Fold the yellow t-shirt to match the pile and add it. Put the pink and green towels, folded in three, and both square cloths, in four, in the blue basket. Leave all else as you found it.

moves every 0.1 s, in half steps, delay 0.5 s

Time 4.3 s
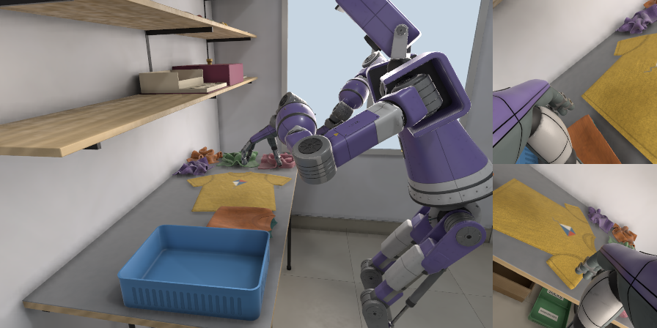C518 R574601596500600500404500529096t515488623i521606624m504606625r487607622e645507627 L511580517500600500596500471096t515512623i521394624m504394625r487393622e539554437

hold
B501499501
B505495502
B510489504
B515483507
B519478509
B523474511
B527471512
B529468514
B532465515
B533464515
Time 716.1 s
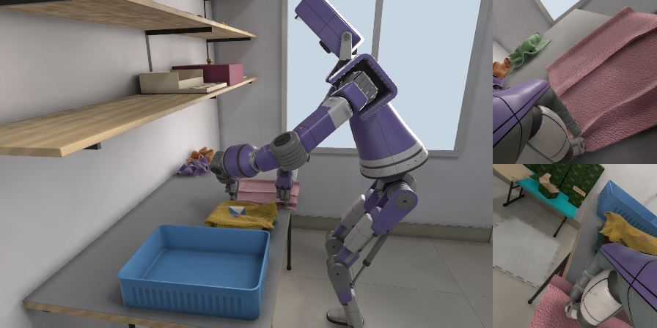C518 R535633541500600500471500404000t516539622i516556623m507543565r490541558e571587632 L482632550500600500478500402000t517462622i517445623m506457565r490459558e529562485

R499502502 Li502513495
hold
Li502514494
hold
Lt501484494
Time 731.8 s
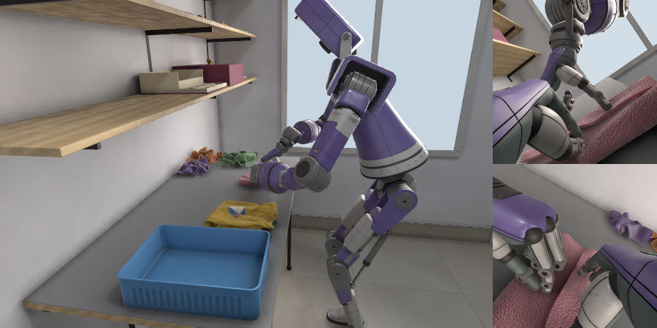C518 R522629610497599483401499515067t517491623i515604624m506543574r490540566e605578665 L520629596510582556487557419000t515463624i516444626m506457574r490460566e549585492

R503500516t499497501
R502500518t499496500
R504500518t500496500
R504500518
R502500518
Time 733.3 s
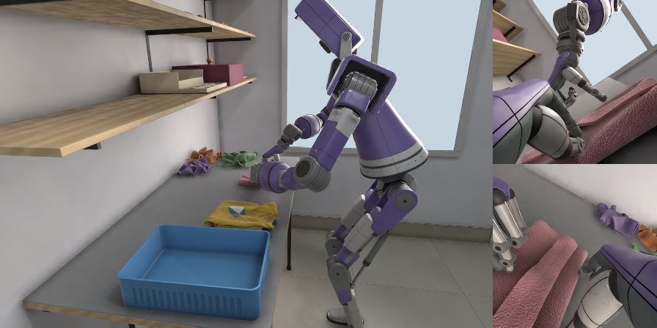C518 R525629624497598483401500516069t515489623i515604624m506543574r490540566e610568674 L520629596510582556487557419000t515462624i516444626m506457574r490460566e549585492

R501470509
R501470509
R502470507
R501480504
R499492502
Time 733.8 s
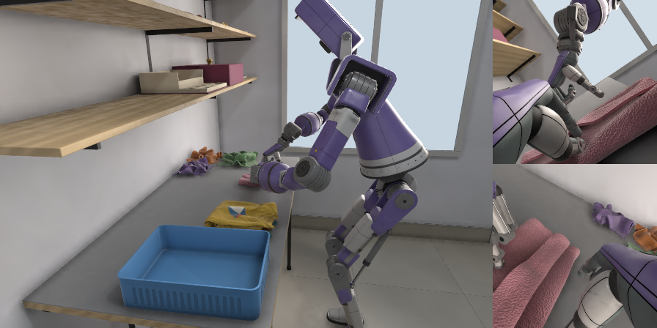C518 R525626627497598483401500516069t515489623i515604624m506543574r490540566e611564677 L520629596510582556487557419000t515462624i516444626m506457574r490460566e549585492

hold
hold
R498502487498500499500t500502501i500498501
R494502468496500501500t500503501i500497501 Lt500501501
R492502457496500501500t500507502i500492502
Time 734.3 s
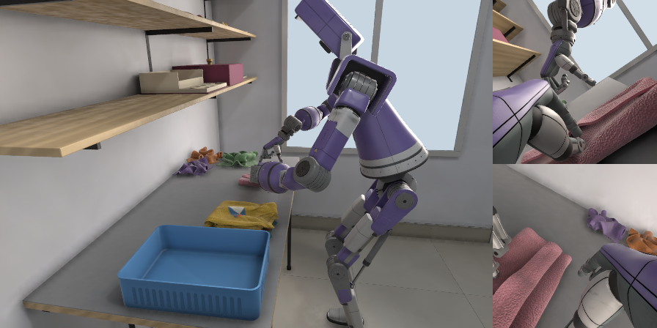C518 R526620629497598483401500516069t515489623i515604624m506543574r490540566e611560679 L520629596510582556487557419000t515462624i516444626m506457574r490460566e549585492

R490504450496502501500t500502500i500498500
R490504443496502501500t500502500i500499500
R490504443496500501500t500507501i500497500m500500498r500501498
R490504443496500501500t499502500i500502499m500500501r500500501 Lt500502500
R490504445496500501500t500503499i500504498m500500501r500500501e477534470
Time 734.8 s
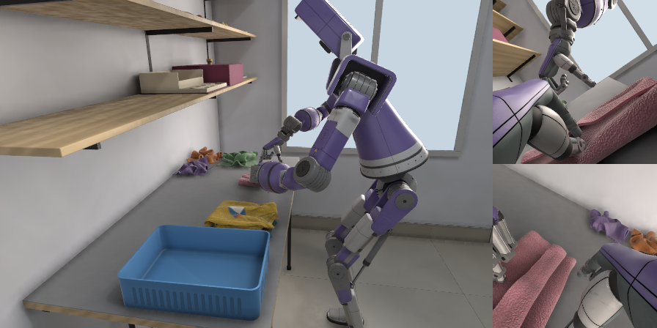C518 R525620624497598481401500516063t515493625i515599626m506543574r490540566e610565677 L520629596510582556487557419000t515462625i516444626m506457574r490460566e549585492

R490506450496500501500t500500499i500507498e478528473
R491506459496502501500t500502499
R494506470496502501500i500505498
R497508480496500501500
R500510489496500501500t500505501i500503499m500500499r500500499
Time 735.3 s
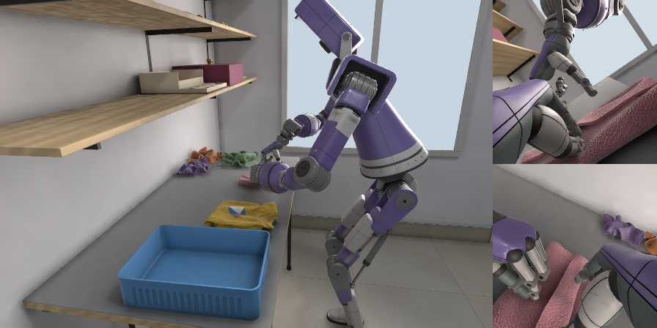C518 R522621609496597477401500516054t515498625i515592627m506543574r490540566e604575668 L520629596510582556487557419000t515462625i516444626m506457574r490460566e549585492

R500514494t500500501i500507498m500501500r499500500
R499516497t500499500i500505498r499500500
R501518498i500505498r500500501
R501520498r501500500
R501520498m500499500
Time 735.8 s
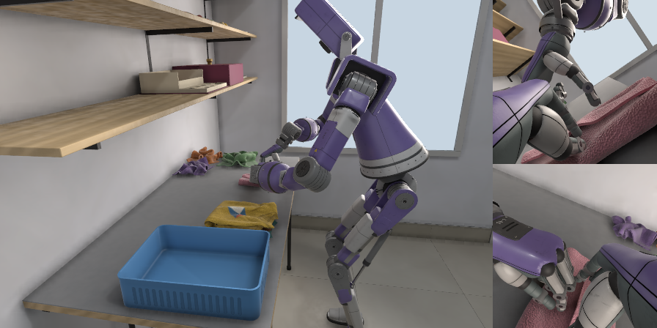C518 R521623601496596473401501517052t515501624i515593627m506543574r490540566e602580663 L520629596510582556487557419000t515462625i516444626m506457574r490460566e549585492

R500516500
R500512500t500503501i500506499
R501508504t500512501i500497501m500500498r500500498
R500504511t500519500i500488501m500500497r500500497
R503500516t500520499i500483502m500500497
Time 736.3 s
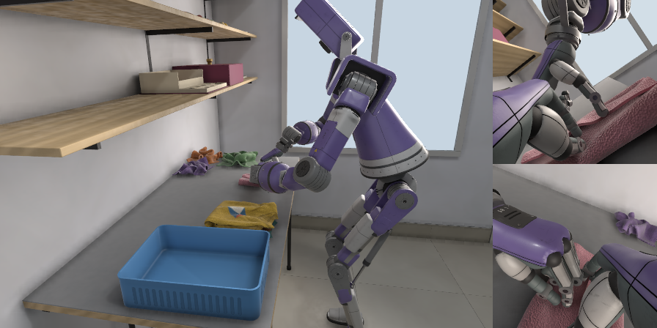C518 R521628600496596472401501517053t515500624i515593627m506544574r490540566e603581661 L520629596510582556487557419000t515462625i516444626m506457574r490460566e549585492

R505500517t500516498i500485500m500500497r500500497
R504500518t500508498i500492498m500500497r500500497
R503500520t500501499i500499498m500500497
R503500520t500514498i500487496m500500497r500500497
R504500518t500512500i500489498m500500497 Lt501501500
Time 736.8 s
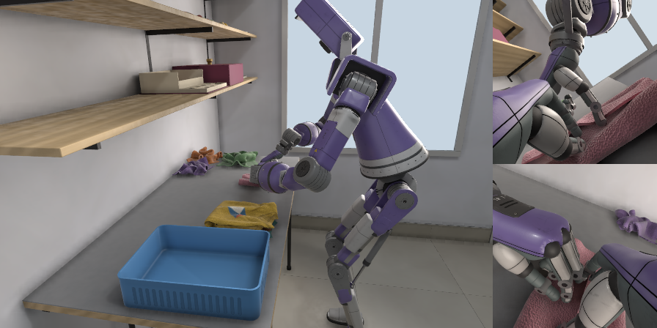C518 R521630602496596473401500517032t515517625i515585628m506543572r490540564e604581662 L520629596510582556487557419000t515462625i516444626m506457574r490460566e549585492

R504500518t500509500i500493498r500501498
R502500518t500501501i500501500m500501499r499502500 Lt500501500
R502500518m500501501r499501501
R504500518t500498501i500502501m500500503r500500503
R504498518m500500504
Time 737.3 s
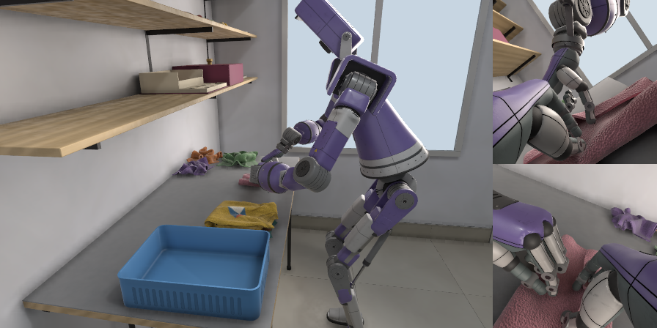C518 R522630607496596472402501517008t516533623i516568625m506543567r490540559e606578666 L520629596510582556487557419000t515462624i516444626m506457574r490460566e549585492

R502498518r500499503
R503498516m500500502
R503498516m500500502r500500502
R505498517
R503498516m500500502r500500501
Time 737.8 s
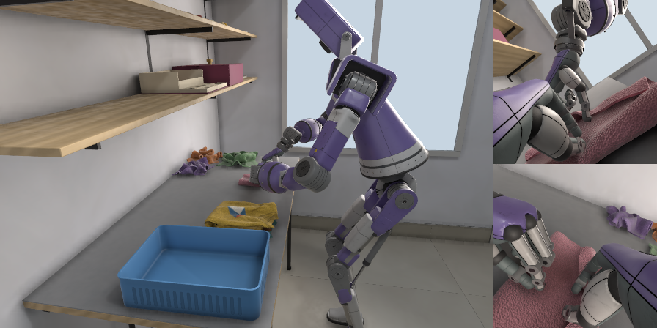C518 R523629612496596472402501517008t516533624i516570625m506544569r490541561e608575669 L520629596510582556487557419000t515462624i516444626m506457574r490460566e549585492

R503496516e502484513
R503496516e502482513
R503498516t499492500i499499500m500500502r500500502
R503500516t499486500i499504500
R503500514t500482500i500510500
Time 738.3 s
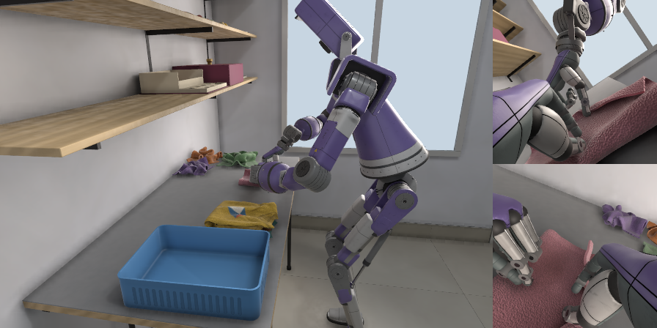C518 R524629616496596472401501517009t516533624i516570625m506544572r490541564e610572671 L520629596510582556487557419000t515462624i516444626m506457574r490460566e549585492

Rt500482500i500515500
Rt500482500i500517500
Rt500485500i500514500
hold
hold
